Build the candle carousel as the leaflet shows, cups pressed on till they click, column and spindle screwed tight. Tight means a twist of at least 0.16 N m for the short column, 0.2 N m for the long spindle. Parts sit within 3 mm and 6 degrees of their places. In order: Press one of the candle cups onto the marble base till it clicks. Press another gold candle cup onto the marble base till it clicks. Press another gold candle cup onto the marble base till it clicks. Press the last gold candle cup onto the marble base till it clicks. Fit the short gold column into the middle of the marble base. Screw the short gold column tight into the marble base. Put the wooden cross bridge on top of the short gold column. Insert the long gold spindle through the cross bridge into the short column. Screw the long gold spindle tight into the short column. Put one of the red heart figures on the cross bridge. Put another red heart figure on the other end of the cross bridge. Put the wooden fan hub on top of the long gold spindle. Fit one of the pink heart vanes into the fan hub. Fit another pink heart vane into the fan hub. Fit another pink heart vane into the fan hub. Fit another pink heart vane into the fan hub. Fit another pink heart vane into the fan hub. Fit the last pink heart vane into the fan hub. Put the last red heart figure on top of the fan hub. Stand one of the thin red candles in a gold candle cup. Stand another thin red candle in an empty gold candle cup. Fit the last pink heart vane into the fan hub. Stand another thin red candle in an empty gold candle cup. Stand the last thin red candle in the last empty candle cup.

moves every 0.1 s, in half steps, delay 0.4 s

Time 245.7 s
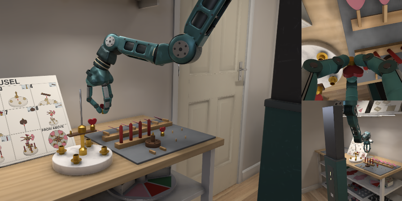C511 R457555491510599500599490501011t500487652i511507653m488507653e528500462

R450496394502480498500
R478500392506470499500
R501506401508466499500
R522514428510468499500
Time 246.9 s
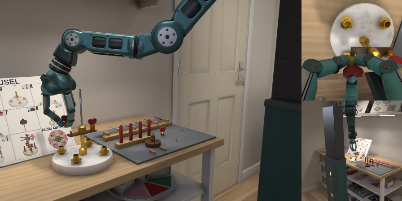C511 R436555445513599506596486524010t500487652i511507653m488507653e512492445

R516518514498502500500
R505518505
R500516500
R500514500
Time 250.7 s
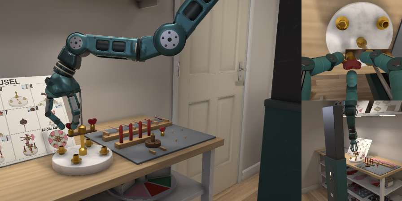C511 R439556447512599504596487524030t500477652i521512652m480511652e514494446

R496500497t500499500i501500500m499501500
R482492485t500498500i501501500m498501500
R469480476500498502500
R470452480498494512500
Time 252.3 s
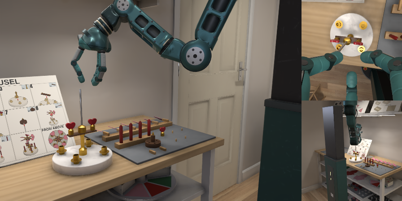C511 R456525460483599499596517524033t500475652i522513652m478513652e535505451

R586576552499516490500
R584582550499516490500
R580584547501516490500
R575586542501514490500
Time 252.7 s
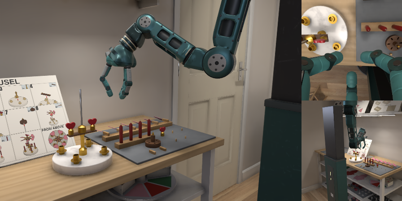C511 R476539472489599499599511513033t500475652i522513652m478513652e553510450

R567584539501512490500
R552574531501510492500
R536556521501508496500
R519532511
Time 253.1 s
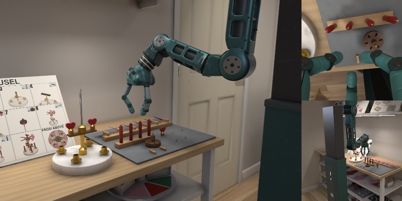C511 R493556482495600499600505501033t500475652i522513652m478513652e565511445

R508512503502502498500
R500500500
hold
hold
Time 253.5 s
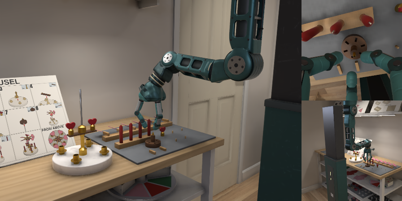C511 R503570488500600499600500495034t500475652i522513652m478513652e568511442

hold
R500524500
R500548500
R500554500
R500544502
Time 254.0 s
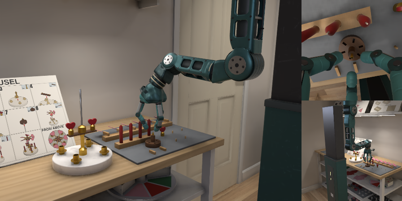C511 R504571488500600500600500494034t500475652i522513652m478513652e568511441

R500526500
hold
hold
R500500500
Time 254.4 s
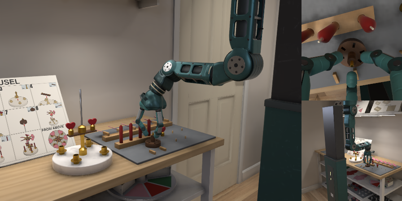C511 R504578489500600500600500494034t500475652i522513652m478513652e568511442

Rt500502500i498499500m502499500
Rt500504500i496498500m504498500
Ri496498500
Rt500504500i496497500m504498500
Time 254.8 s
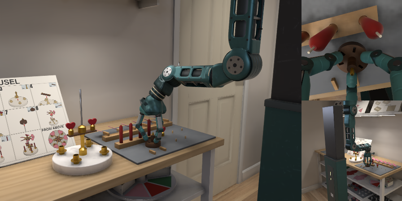C511 R504582489500600500600500494034t500475652i522513652m478513652e567511442

Rt500504500i496497500m504498500
Rt500504500i496497500m504498500
Rt500504500i495497500m504498500
Rt500504500i495497500m504498500
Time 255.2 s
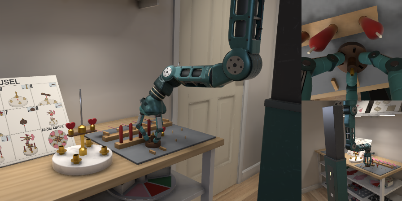C511 R503582489500600500600500494026t500479652i518511653m482511652e567511442

Rt500504500i495497500m504498500
Rt500504500i499500499m500500501
Rt500501500i497498498m502499499
Rt500503498i493496496m507496496
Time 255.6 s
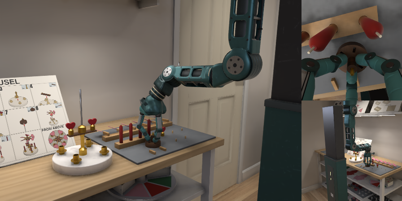C511 R504582489500600500600500494017t500483652i514508653m485508652e567511442

Rt500506496i488493494m511494494
Rt500508496i487493493m511494494
R500498500
R500488500
R500476500
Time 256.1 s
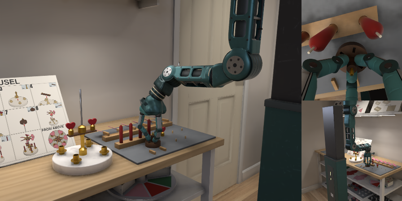C511 R504582489500600500600500494012t500486652i512507653m487507652e567511442

R500470500
R500470500
R500480500
hold
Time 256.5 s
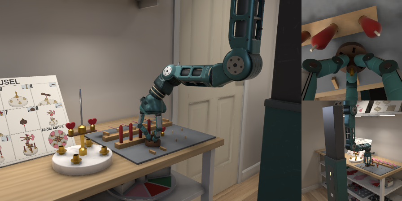C511 R503580489500600500600500494011t500486652i511507652m488507652e567511442

hold
hold
R487482490498492498500
R473462478499482496500
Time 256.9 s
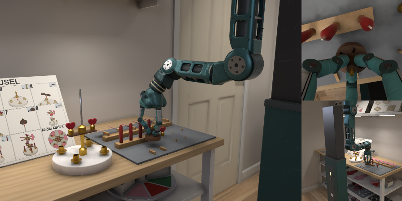C511 R504575489500600500600500494011t500486652i511507652m488507652e568511442

R458440466499472494500
R449428457497466494500
R442418452497462494500
R438414451495460493500
R436412449495458493500
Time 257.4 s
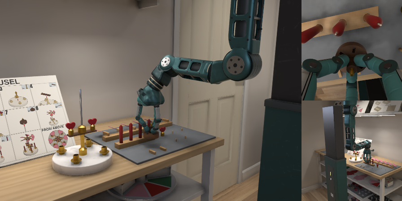C511 R501572486502600500600498500011t500486652i511507652m488507652e567511443

R436412449495458495500
R434412449494458497500
R432414450494458497500
R428416450496458499500
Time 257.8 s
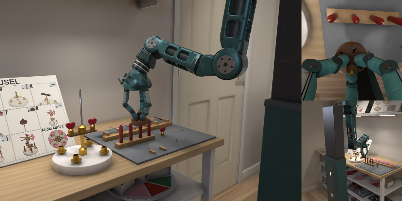C511 R490555477507600499596494527010t500486652i511507652m488507652e558511448

R426422450496460503500
R422432453497464508500
R421444457499468510500
R430458466499476510500
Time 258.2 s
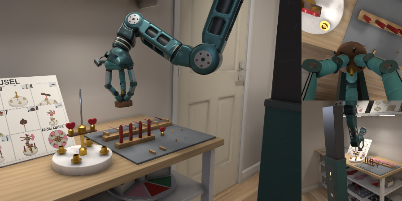C511 R476537466510600499583492555010t500486652i511507652m488507652e541507454

R445472474499482510500
R469486488
R490494497499498504500
R500498500
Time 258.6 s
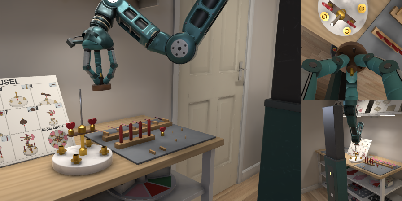C511 R460523456506600500566496575010t500486652i511507652m488507652e523499455

R502500500500500502500
R498502500i489493494
R484504502502496500500
R471508504502494500500
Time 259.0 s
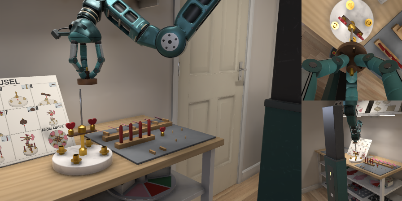C511 R452519452501600500560499580010t500486652i511507652m488507652e517495454

R469512504502494500500
R477516503
R488514502500498500500
R498514502
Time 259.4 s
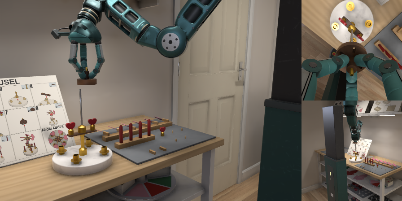C511 R451519452501600500559499581010t500486652i511507652m488507652e517495454

R502512502
R502512500
hold
hold
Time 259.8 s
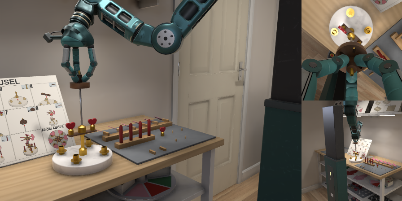C511 R446522453501600501557498582010t500486652i511507652m488507652e514493455

R500500500
hold
R500502500
R500514500
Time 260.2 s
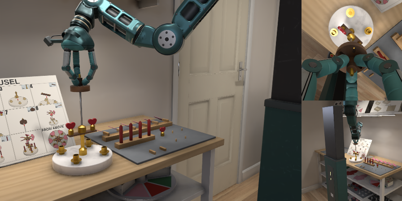C511 R446524453501600501557499582010t500486652i511507652m488507652e515493455

R500526500
R500530500
R502524500
R502514500
hold
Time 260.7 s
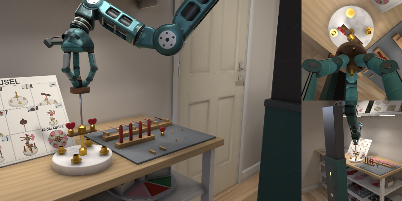C511 R446527453501600501557499582010t500486652i511507652m488507652e515494454

hold
Rt500504498i495496497m505497497
Rt500501500i499500500m500500501
Rt500499500i501500500m499500500
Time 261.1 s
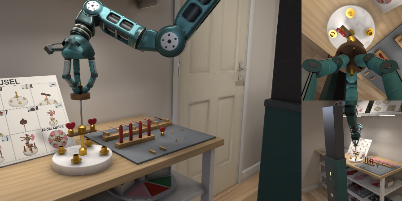C511 R446531453501600501557499582010t500486652i511507652m488507652e517495454

Rt500498500i501501500m499501500
Rt500498499i502501499m498501499
Rt500497500i502501500m498501500
Rt500493500i508505500m494504500
hold
Rt500495500i508505500
Ri503502500
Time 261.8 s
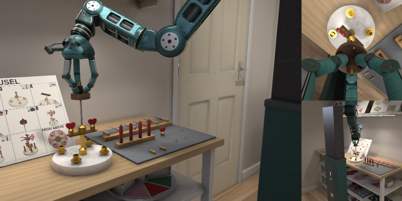C511 R446531453501600501557499582015t500484652i513508652m486508652e517495454

Ri501500500
hold
Rt500503499i495497498m505497498
R500498500t500507498i491495496m509495496
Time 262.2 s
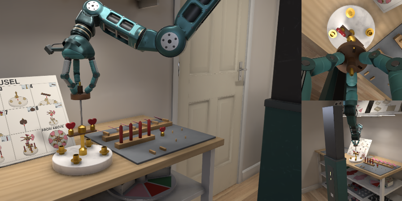C511 R446531453501600501557499582029t500477652i520512652m481511652e517495454

R500486500t500508497i490494495m510494495
R500466500t500497501i503502502m495503502
R497450506500506502500
R494442515497516504500t500494503i507504504
R495460536496532503500t500498501
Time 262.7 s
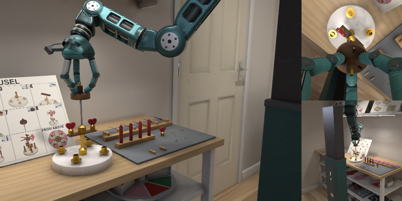C511 R446531453501600501557499582022t500479651i517510650m484509650e517495454

R498496562494550501500
R503534579494560497500
R511560584497560496500
R515576583499558494500
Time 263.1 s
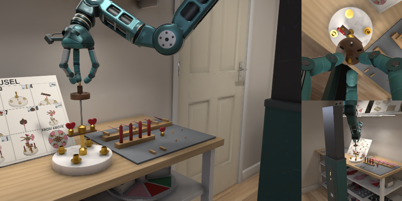C511 R446521454499600500561500579029t500477652i519511652m481511652e515493455

R518582579501554494500
R520586575503552494500
R520588573503552494500
R522590574503552496500
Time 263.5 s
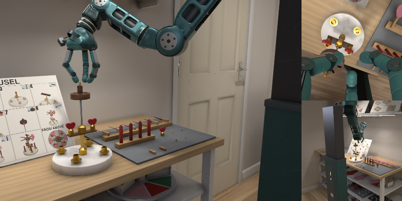C511 R446526469500600497587502550030t500477652i521512653m480512652e519495460

R522594574502550498500
R521594569502546498500
R518592561504542499500
R515584551504534501500
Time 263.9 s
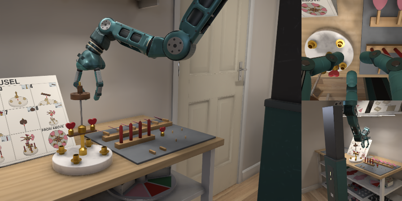C511 R450544485504600496599497513030t500477652i521512653m480512652e524498463

R511572536504526503500
R507548521504516503500
R503522508502506500500
R502504502
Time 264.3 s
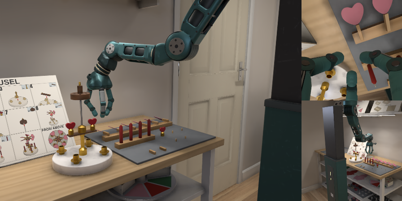C511 R454563500504600495598495479030t500477652i521512653m480512652e526498466

hold
hold
R500518500i498499499
R500536500t500504498i494496497m505497498
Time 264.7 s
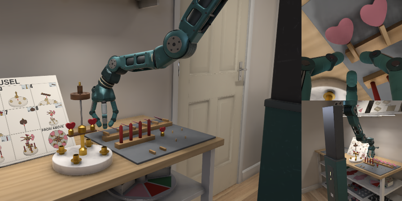C511 R456574505503600496594496466030t500477652i521512653m480512652e525496469

R500540500t500502500i497498500m501499500
R500534500t500501500i499499500m501499500
R500520500t500503499i496498498m504498498
Rt500499500i499500500m499500500
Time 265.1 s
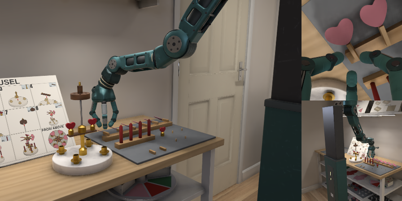C511 R456574505503600496594496467030t500477652i521512653m480512652e524496469

Rt500502499i496498499m503498499
Rt500505499i494496498m506497498
Rt500500501i501500501m499501501
Rt500501502i503502502m501500502
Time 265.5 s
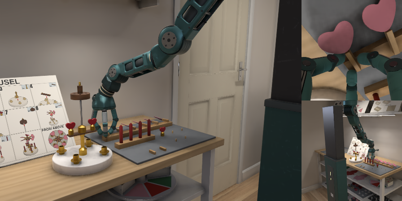C511 R456582505503600496594495467023t500479652i516509652m482510651e521493471

Rt500502501
Rm502499501
Rt500505500m504498500
Rt500504500m504497500
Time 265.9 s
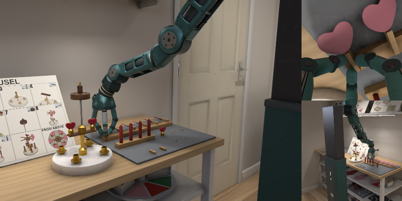C511 R456582505503600496594496467016t500483651i513508651m486508650e521493471

Rt500504500m504497500
Rt500505500m505497500
Rm505497500
Rt500505500m505497500
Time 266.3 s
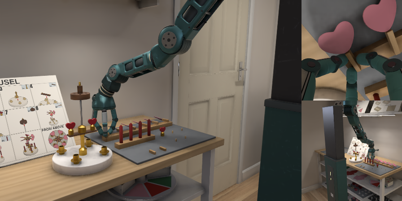C511 R456582505503600496594496467017t500484652i516509652m486508653e521493471

Rt500499500m505497499
Rt500503498i495497498m505497497
Rt500506496i491495495m508495494
Rt500509495i488493494m511494492
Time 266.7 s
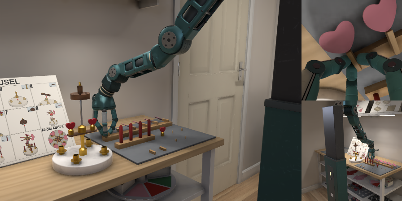C511 R456582505503600496594496467009t500490653i516509653m491505653e521493471

R500498502i490494495
R500486502t500506497i491495496m509495494
R500474502t500507497i490494495m510494494
R500464500t500506498i491495496m508495495
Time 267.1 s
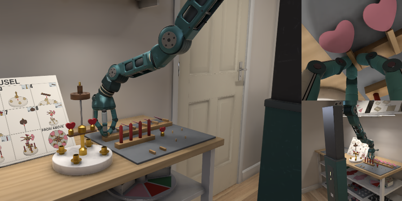C511 R456582505503600496594496467006t500491652i515509652m493504653e521493471

R502464500t500504498i493496497m506496496
R500478500
hold
R500500500
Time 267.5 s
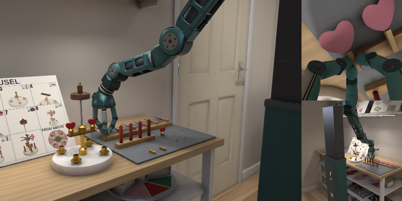C511 R456580505503600496594496467004t500492651i515508652m494504652e522495470

hold
hold
R492480485500494500500
R480458467502488500500
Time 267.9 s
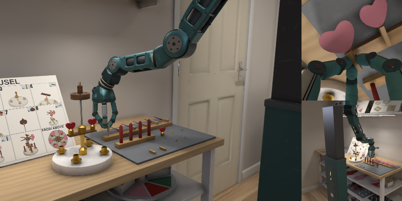C511 R456574505503600496594496467005t500492652i515509652m494504652e525496469

R472436452502482500500
R470422441502478500500t500505497i492495496m508496495
R465412433502476500500t500506497i491495495m509495495
R463408430502474500500t500507497i489494495m510494494
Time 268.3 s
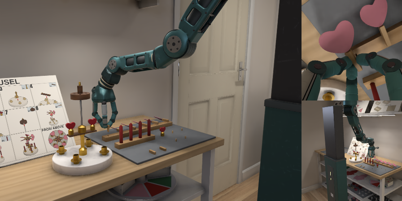C511 R456574505503600496594496467005t500492651i515509652m494504652e525497468

R461406428502474502500
R461408428504474503500
R461410426504474503500
R462414424502474502500
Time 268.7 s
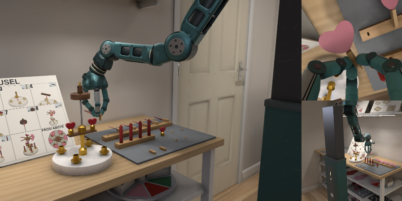C511 R450560494503600499598497480005t500492651i515508652m494504652e525498462

R464422424502476502500
R467434427502476502500t500505497i491495496m508495495
R474460438500480500500t500504498i493496497m506496496
R480484453500484500500
